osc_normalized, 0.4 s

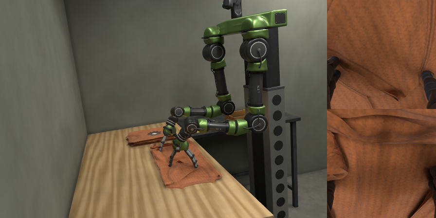R 439 -224 17, 0 1 -100, -98 -18 0, 126, tips 0 -83 142, 12 83 143, -12 82 143. L 481 90 19, -1 0 -100, 81 -59 -1, 126, tips 0 75 146, 12 -74 147, -12 -74 146. Base. Camera 956 1495 646, -27 -94 -20, -95 30 -12

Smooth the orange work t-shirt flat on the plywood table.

[-0.013, -0.126, -0.002, -0.004, -0.008, -0.072, -1.00, 0.000, 0.000, 0.000, 0.000, 0.000, 0.000, 0.000, 0.000, 0.000, 0.000, 0.000, 0.000, 0.000, 0.000, 0.000, -1.00, 0.000, 0.000, 0.000, 0.000, 0.000, 0.000, 0.000, 0.000, 0.000, 0.000, 0.000, 0.000]
